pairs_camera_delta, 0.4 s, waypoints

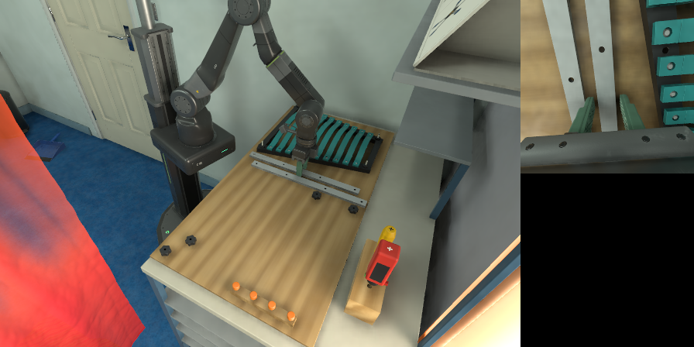R 152 -16 1092, -1 74 67, 48 -58 65, 37. Base. Camera 745, 1 -74 -67

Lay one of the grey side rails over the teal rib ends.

position x=+0 y=+3 z=+2 rotation rx=+0.0 ry=-0.1 rz=+0.1 grip=-37 | base forward=+0 left=+0 turn_left=+0.0
